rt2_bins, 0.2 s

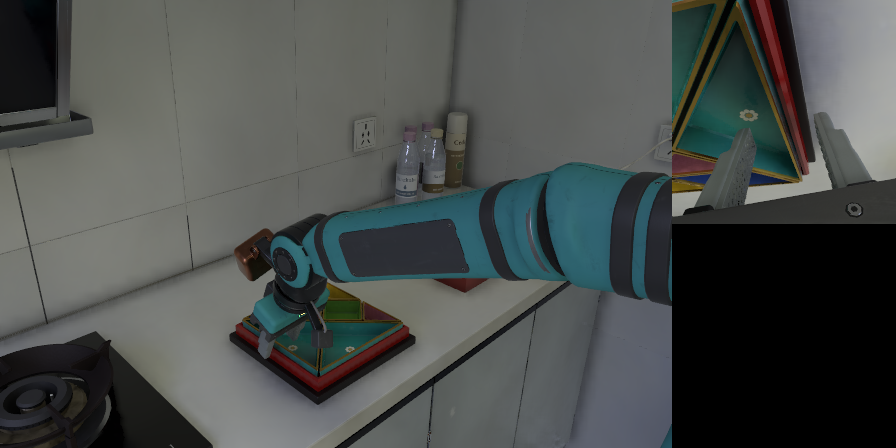R 567 162 53, 44 8 -89, -36 93 -9, 48. Camera -181 382 587, 85 -36 -39, -39 -92 0

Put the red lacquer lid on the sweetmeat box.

0 121 121 148 128 129 126 145
